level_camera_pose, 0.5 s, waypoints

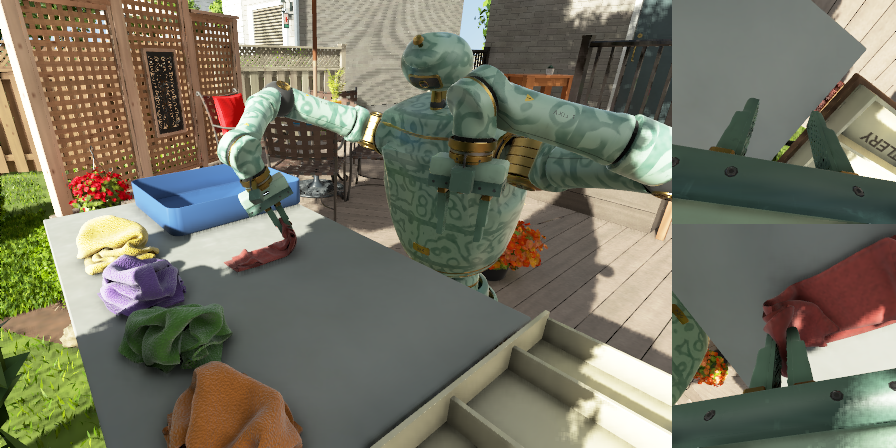R -119 370 848, 40 90 15, -85 43 -31, 7. L 208 260 591, 0 100 0, 86 0 -51, 50. Base. Camera 1232, 0 39 92, 100 -1 0
R470592462540590515415543469007 L552565398500600500586500449050 B500500500

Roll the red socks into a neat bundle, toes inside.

R466596458549582528428557460004 L552565398500600500587500450050
